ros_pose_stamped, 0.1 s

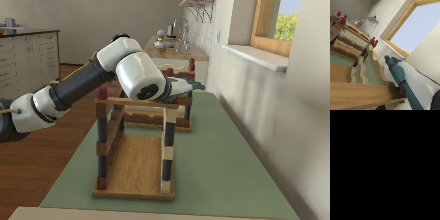R 672 -485 229, 41 25 -88, 76 43 48, 30, tips 56 103 75, 27 144 97, 4 153 102, -18 145 98, -40 122 85. Base. Camera 306 -1039 455, 50 81 -32, 86 -50 7
pose: {position: {x: 0.6716, y: -0.4849, z: 0.2288}, orientation: {x: 0.485, y: 0.838, z: 0.219, w: 0.119}}
gripper: {position: 0.0300}
thumb: {thumb_x: 0.0556, thumb_y: 0.1035, thumb_z: 0.0748}
index: {index_x: 0.0265, index_y: 0.1437, index_z: 0.0969}
middle: {middle_x: 0.0044, middle_y: 0.1533, middle_z: 0.1018}
ring: {ring_x: -0.0176, ring_y: 0.1451, ring_z: 0.0976}
little: {little_x: -0.0396, little_y: 0.1223, little_z: 0.0850}
base: {forward: 0.0000, left: 0.0000, turn_left: 0.000}

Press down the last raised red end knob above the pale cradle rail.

pose: {position: {x: 0.6742, y: -0.4847, z: 0.2120}, orientation: {x: 0.485, y: 0.837, z: 0.225, w: 0.114}}
thumb: {thumb_x: 0.0564, thumb_y: 0.1032, thumb_z: 0.0749}
index: {index_x: 0.0266, index_y: 0.1430, index_z: 0.0964}
middle: {middle_x: 0.0041, middle_y: 0.1527, middle_z: 0.1023}
base: {forward: 0.0002, left: -0.0001, turn_left: 0.000}
